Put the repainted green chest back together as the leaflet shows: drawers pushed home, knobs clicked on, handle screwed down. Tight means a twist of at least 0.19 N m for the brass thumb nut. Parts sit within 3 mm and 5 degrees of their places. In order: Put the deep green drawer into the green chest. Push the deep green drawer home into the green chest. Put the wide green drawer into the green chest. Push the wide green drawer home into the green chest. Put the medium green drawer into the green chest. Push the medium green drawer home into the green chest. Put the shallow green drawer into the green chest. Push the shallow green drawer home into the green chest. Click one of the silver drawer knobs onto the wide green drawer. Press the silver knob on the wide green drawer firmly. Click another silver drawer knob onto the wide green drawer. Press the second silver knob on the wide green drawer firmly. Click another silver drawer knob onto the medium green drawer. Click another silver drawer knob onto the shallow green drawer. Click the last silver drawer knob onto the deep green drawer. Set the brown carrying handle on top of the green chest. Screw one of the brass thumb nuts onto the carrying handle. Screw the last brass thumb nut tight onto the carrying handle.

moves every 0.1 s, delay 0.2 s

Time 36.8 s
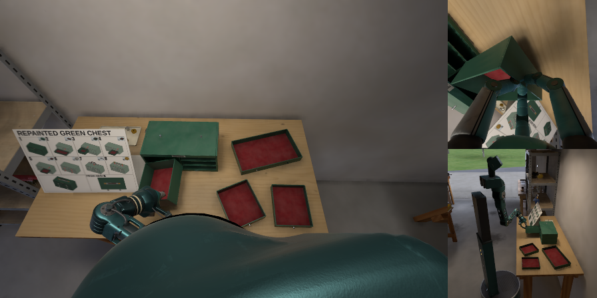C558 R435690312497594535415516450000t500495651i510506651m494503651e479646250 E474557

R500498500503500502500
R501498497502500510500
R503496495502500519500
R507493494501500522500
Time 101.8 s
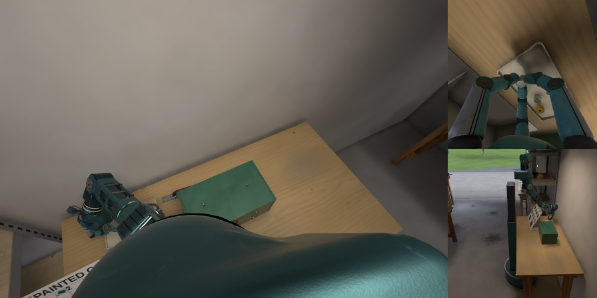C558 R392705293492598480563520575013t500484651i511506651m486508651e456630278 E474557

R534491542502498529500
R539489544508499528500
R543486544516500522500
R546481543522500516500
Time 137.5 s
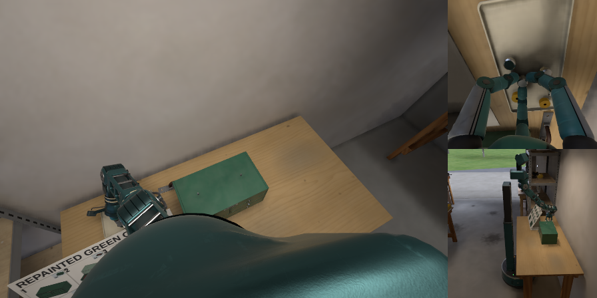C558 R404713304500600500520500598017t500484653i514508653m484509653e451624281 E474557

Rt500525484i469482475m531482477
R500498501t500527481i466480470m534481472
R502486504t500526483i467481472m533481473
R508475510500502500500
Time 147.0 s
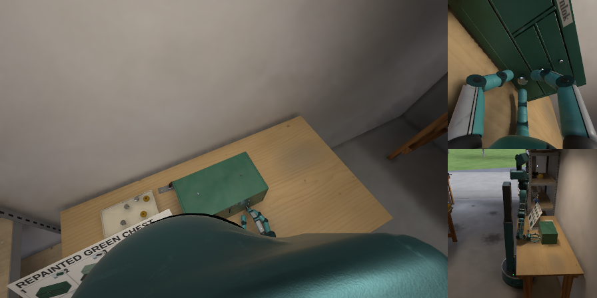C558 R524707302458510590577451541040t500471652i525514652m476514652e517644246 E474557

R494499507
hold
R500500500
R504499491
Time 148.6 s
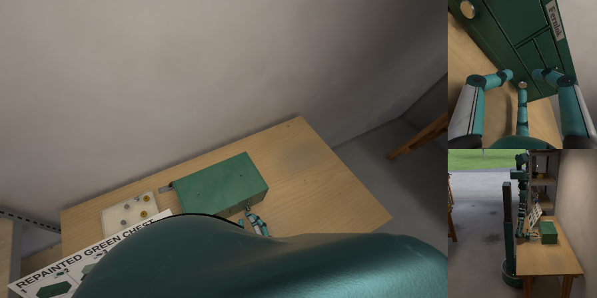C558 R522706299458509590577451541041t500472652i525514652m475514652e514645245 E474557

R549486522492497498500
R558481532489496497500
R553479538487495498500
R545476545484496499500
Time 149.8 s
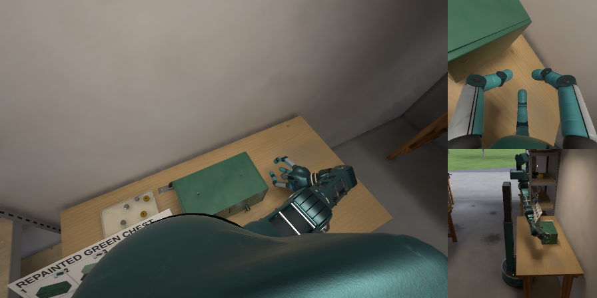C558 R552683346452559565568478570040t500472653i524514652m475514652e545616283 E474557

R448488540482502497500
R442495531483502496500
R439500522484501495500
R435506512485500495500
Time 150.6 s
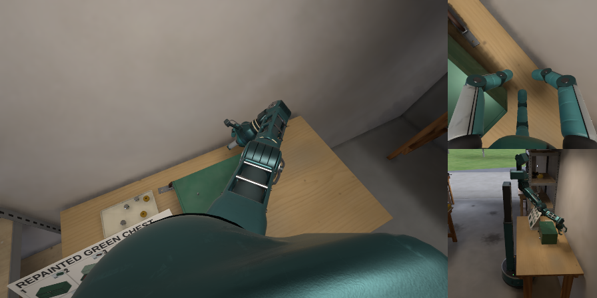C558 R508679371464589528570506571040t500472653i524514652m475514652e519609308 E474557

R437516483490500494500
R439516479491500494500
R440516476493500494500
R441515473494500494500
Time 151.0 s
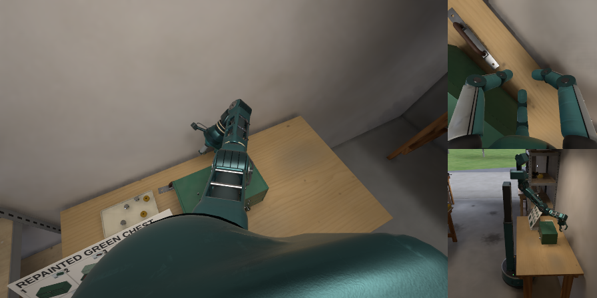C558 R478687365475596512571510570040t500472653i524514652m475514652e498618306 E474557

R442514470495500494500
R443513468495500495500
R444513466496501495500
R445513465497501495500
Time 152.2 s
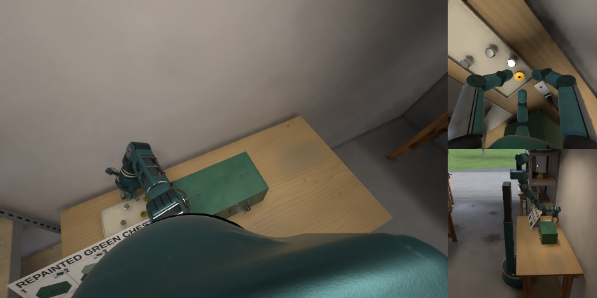C558 R408704321498600498577502564040t500472653i524514652m475514652e460629282 E474557

R489502492
hold
R501500502500500500500
R501500501
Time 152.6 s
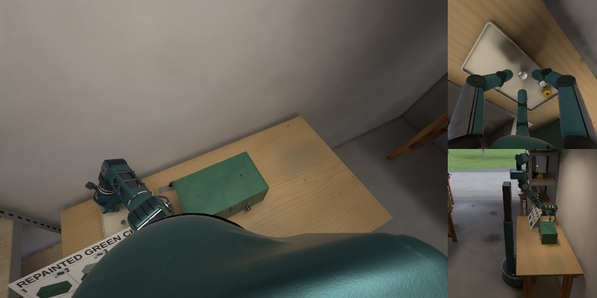C558 R397707312500600500578500563040t500472653i524514652m475514652e456628280 E474557

hold
R500501500500499500500t500503500i498499500m502499500
R501507500500496500500t500505500i496498500m504498500
R501513501500493500500t500505500i496498500m504498500
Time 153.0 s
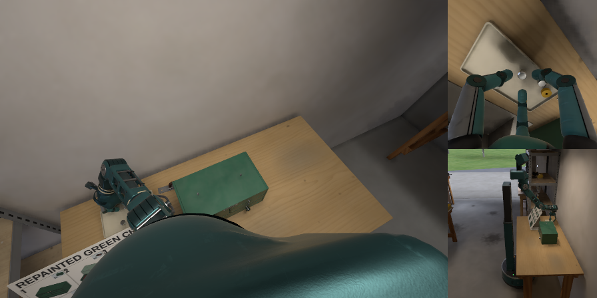C558 R397707312500600500578500563040t500472653i524514652m475514652e455628280 E474557

R501514501500494500500t500505500i496498500m504498500
R500511501500496501500t500505500i496498500m504498500
R500506500t500505500i496498500m504498500
Rt500505500i496497500m504498500
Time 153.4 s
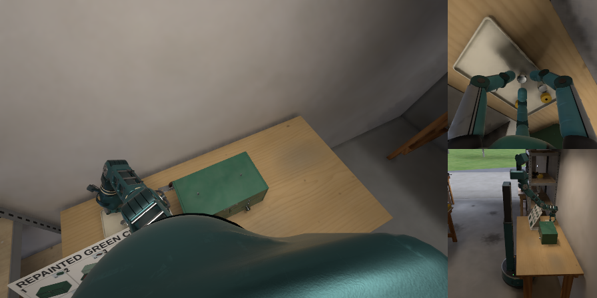C558 R398711313500600500573500568030t500477652i520512652m479512652e452624283 E474557

Rt500505500i496497500m504498500
R501500500t500505500i496497500m504498500
Rt500505500i495497500m504497500
Rt500505497i493496496m507496496
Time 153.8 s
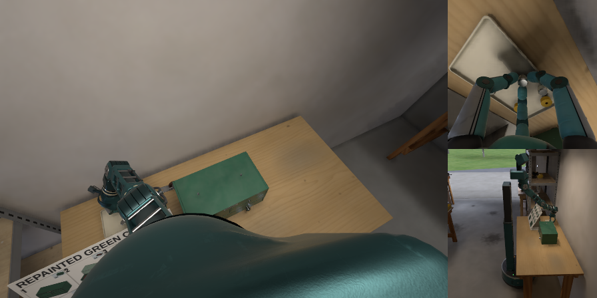C558 R398713313500600500572500569019t500484653i516509653m484510653e451622285 E474557

Rt500516491i479488487m520488487
Rt500526483i469482474m531482475
R500498500t500528482i466481472m533481473
R501488502t500527482
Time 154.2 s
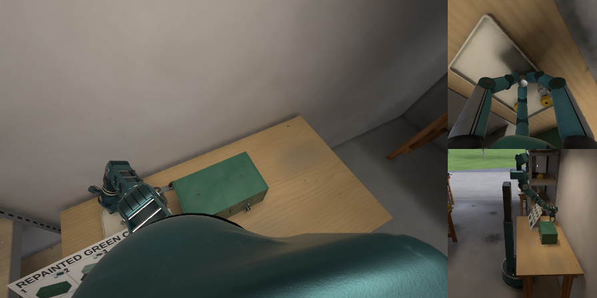C558 R398713313500600500572500569015t500486652i514508652m485508652e451622284 E474557

R506477505i468481473
R522477518500498502500t500526483
R540483532499496504500
R550488540499495506500
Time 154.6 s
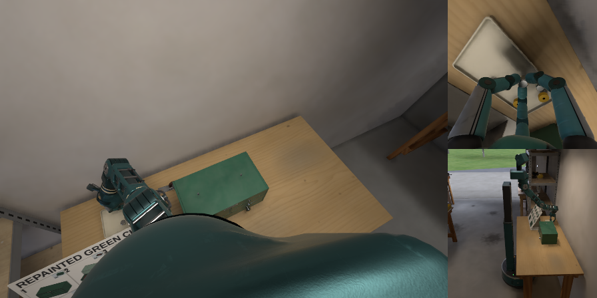C558 R399708314500600500572500569013t500487651i513507652m486508652e455626282 E474557

R552488542500496506500
R552489540502496507500
R552489539504496507500
R553489537505497507500
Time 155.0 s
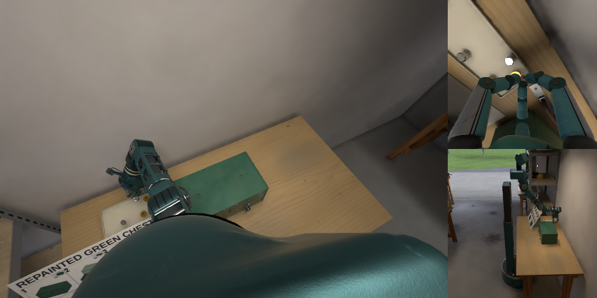C558 R417702329491600499568506573013t500487651i513507652m486508652e467629287 E474557

R553488536506498508500
R554488535506498508500
R555487535507498508500
R555487533508498509500
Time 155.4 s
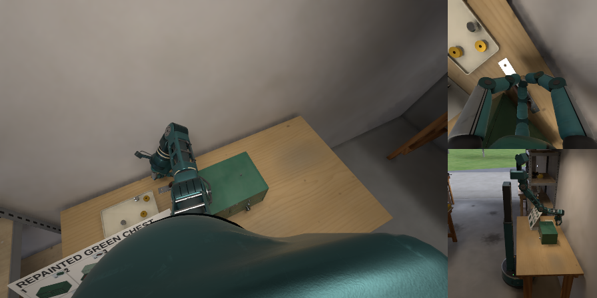C558 R442696347478597507563509577013t500487651i513507652m486508652e483628295 E474557

R556487530509499509500
R557485527509499508500
R558484525510499508500
R559483522510499508500
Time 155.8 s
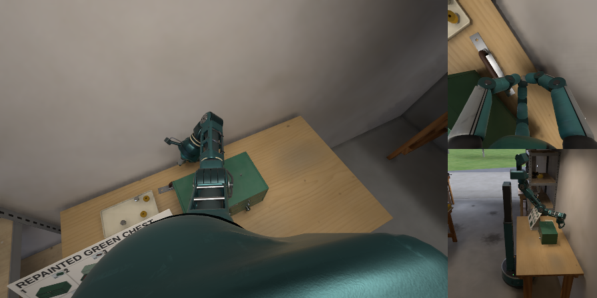C558 R462691359466593516560509580013t500487651i513507652m486508652e493624300 E474557

R560482519511500508500
R561481514512499508500
R562481508513499507500
R563482500514498506500
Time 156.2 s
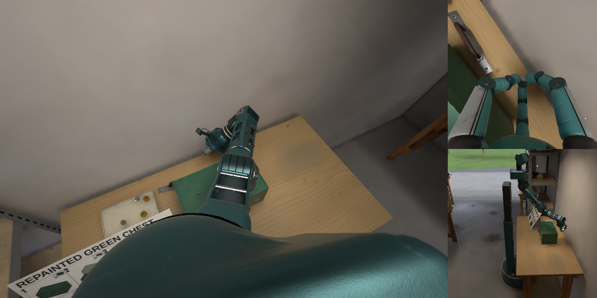C558 R490683370453583531558503581013t500487651i513507652m486508652e513614306 E474557

R563486492516497506500
R561491484519497505500
R560497477521497503500
R556504468522497500500
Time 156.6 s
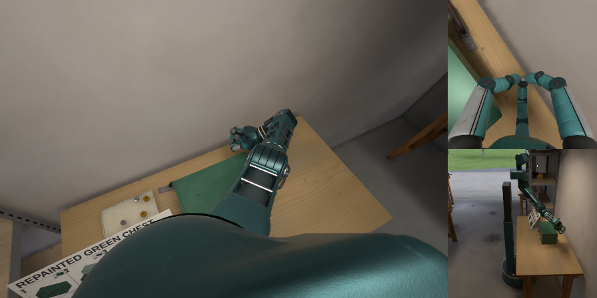C558 R513676370445571544556493583013t500487651i513507652m486508652e527608305 E474557

R552508463522497498500
R545514456521498497500
R540517452520499495500
R530521446520501494500
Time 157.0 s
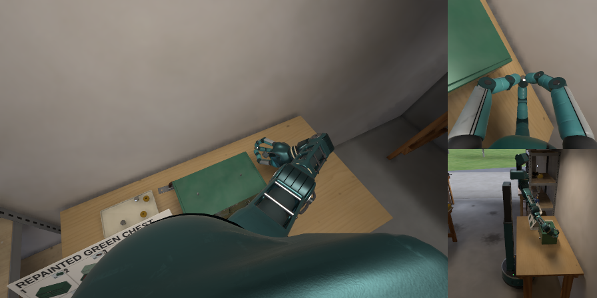C558 R537676358441554561553468579013t500487651i513507651m486508652e539614292 E474557

R521522443519503493500
R509523440518504492500
R498522440518504492500
R482522443519504493500
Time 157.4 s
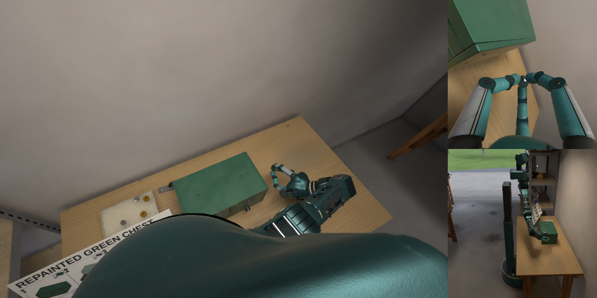C558 R551685333447536577550440563013t500487651i513507651m486508652e536632265 E474557

R469521448520504494500
R457520456520504495500
R451519464520503497500
R457514480516502499500
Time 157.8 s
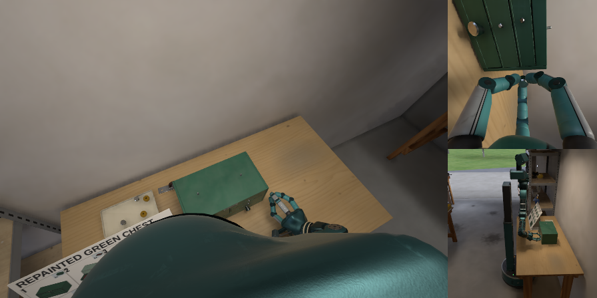C558 R545693313453521586546423543013t500487651i513507651m486508652e523642251 E474557

R468509494510501500500
R483505501505500500500
hold
hold
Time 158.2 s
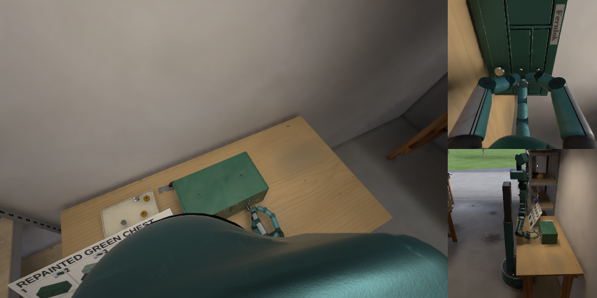C558 R529698303457501590545414523013t500487651i513507651m486508652e507647244 E474557

hold
hold
hold
Ri467482473m533481473
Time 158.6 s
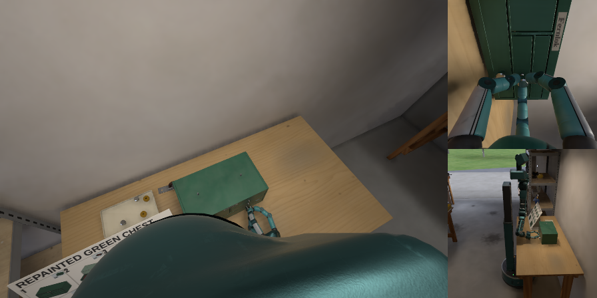C558 R527699303457500590545413521013t500487651i513507651m486508652e506647244 E474557

R499500501i467482473
R497501504501502500500i467482473
R496502506i467483473
R496501507i467483473
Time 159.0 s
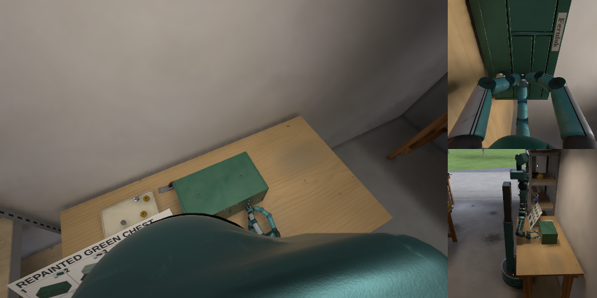C558 R527699303457500590545413522013t500487651i513507651m486508652e506647244 E474557

R496500506i467483473
R497500506i467483473
R498500505i467483474
R498500504i467483474
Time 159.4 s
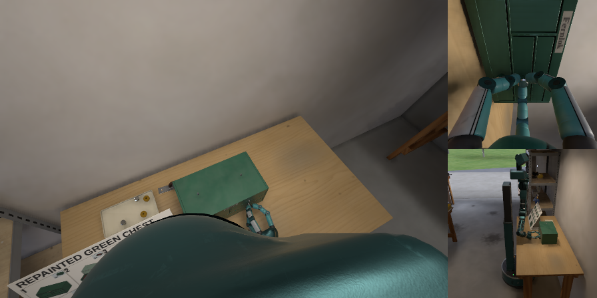C558 R525699306458499591546413520013t500487651i513507651m486508652e505647244 E474557

Ri467483474
Ri467483474
Ri467483474
Ri467483474
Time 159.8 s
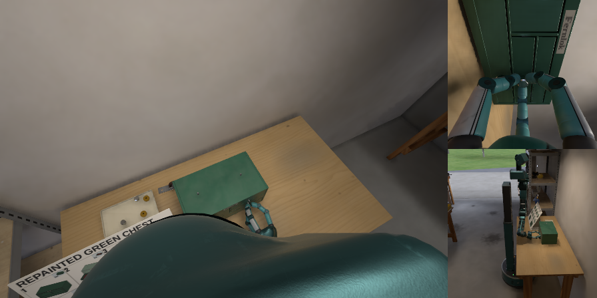C558 R524699308458499591546413520013t500487651i513507651m486508651e504647245 E474557

Ri467483474
R499500502i467483474
R500500500i467483474
R501500498i467483474
R502500495i467483474
R503500494i467483474
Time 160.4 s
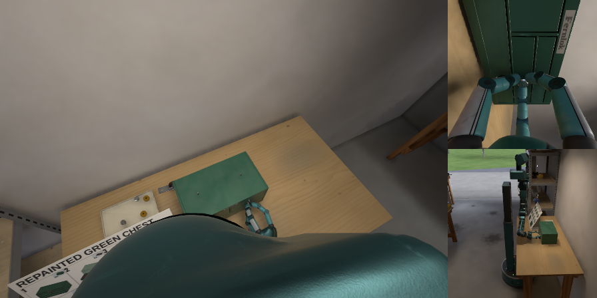C558 R525699307459499591546413520013t500487651i513507651m486508651e504647244 E474557

Ri467483474
R501500498i467483474
Ri467483474
Ri467483474
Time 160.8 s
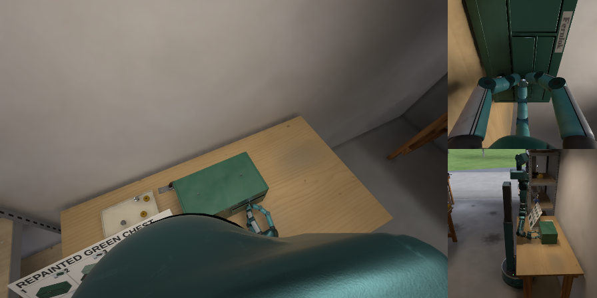C558 R525699305458499591546413520013t500487651i513507651m486508651e505647244 E474557

Ri467483474
Ri467483474
R499500502i467483474
R498500505i467483474
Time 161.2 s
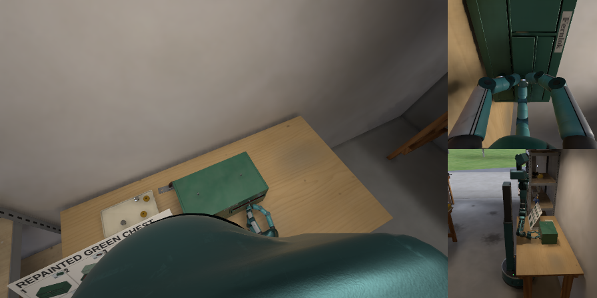C558 R526699305458499591546413520013t500487651i513507651m486508651e505647244 E474557

R497500506i467483474
R497500506i467483474
R498500505i467483474
Ri467483474
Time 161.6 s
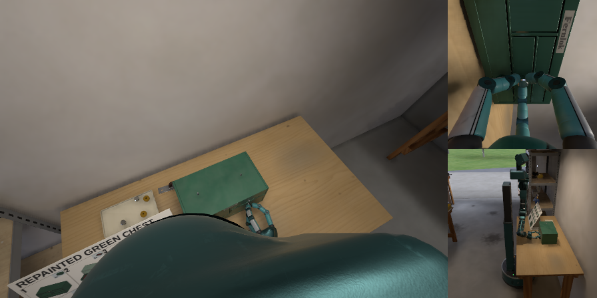C558 R525699307458499591546413520013t500487651i513507651m486508651e504647244 E474557

Ri467483474
Ri467483474
Ri467483474
Rt500515492i480490488m520488487
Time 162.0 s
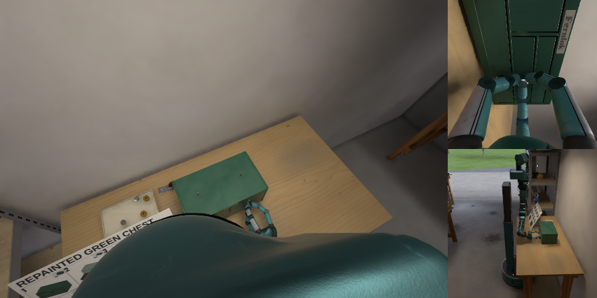C558 R524699308458499591546413520013t500487651i513507651m486508651e504647245 E474557

R499500502t500501499i498499499m502499499
Rt500499500i501500500m499500500
R499500502t500499500
Rt500499500i501501500m499501500
Rt500498500i502501500m499501500
R503500495t500490500i507504500m493504500
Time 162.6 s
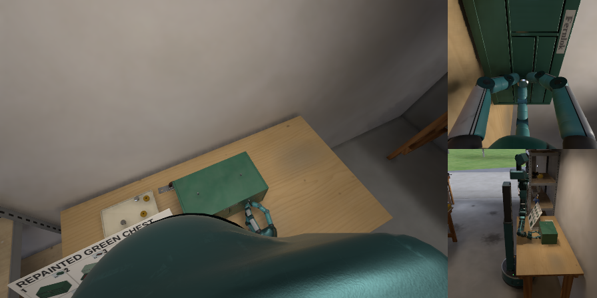C558 R525699307458499591546413520017t500485652i515509652m484509652e504647244 E474557

R509499484t500488500i509505500m490506500
R522494485498498499500m493504500
R538484504495494498500m497501501
R549475525492491498500t500499501
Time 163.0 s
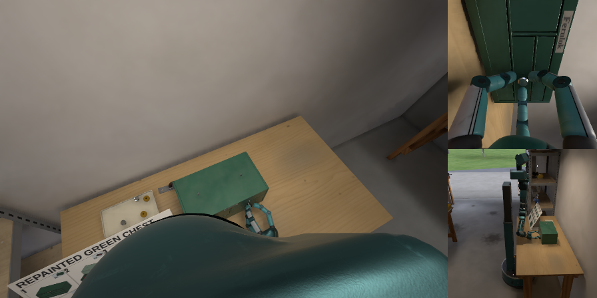C558 R527699303458499591546413520035t500474652i522513652m477513652e507646244 E474557

R548472538490489499500
R540471545489489500500
R529469551487489501500
R515469554485488502500
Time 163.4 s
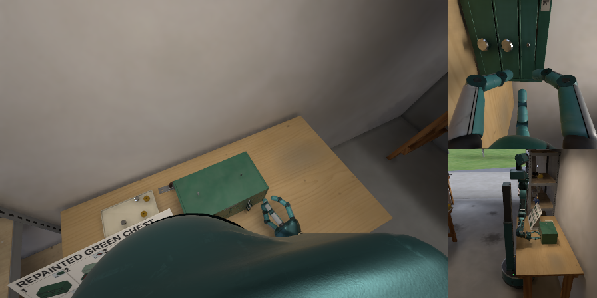C558 R543691312448509585541415534040t500472653i524514652m476514653e523642251 E474557

R502470557483489502500
R487472557483490502500
R473476554483491501500
R462481549482492500500
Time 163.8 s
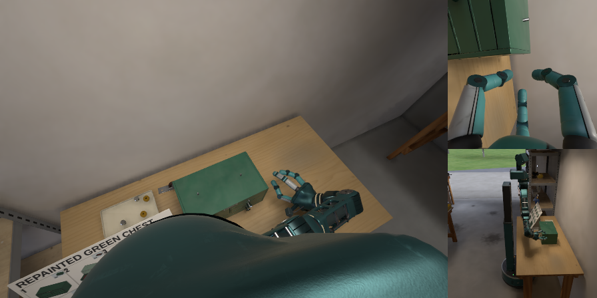C558 R550678334435525572535426557040t500472653i525514652m476514653e542627271 E474557

R454487544483493499500
R448492539484495499500
R444497534485496497500
R442501527485497496500
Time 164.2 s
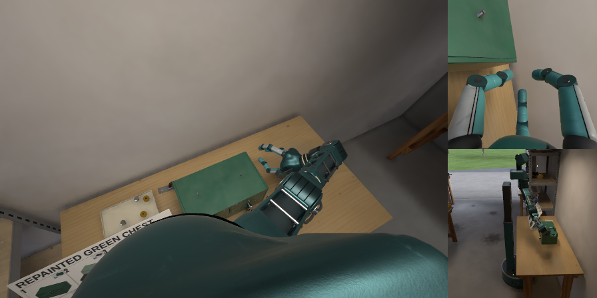C558 R535671354427541555527443578040t500472653i525514652m476514653e540614291 E474557

R440506521485498495500
R438511515485499495500
R437515507485499494500
R437518500485499492500
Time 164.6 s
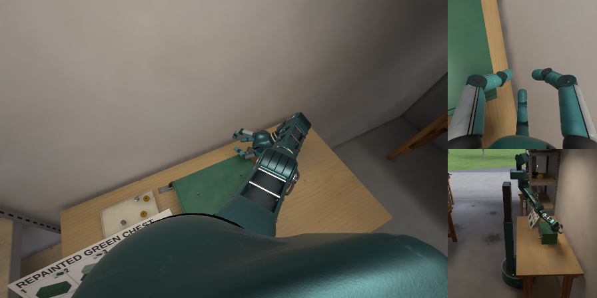C558 R511671366428556541521461590040t500472653i525514652m476514653e527610304 E474557

R438520493485499491500
R440521488485499491500
R441522483486499490500
R442522480488500489500
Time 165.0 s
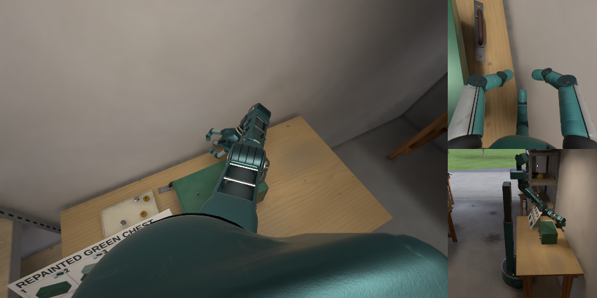C558 R485679366434571525516480597040t500472653i525514652m476514653e511612309 E474557

R443522476489500489500
R444520472490500488500
R446518468491500488500
R447516465492501488500
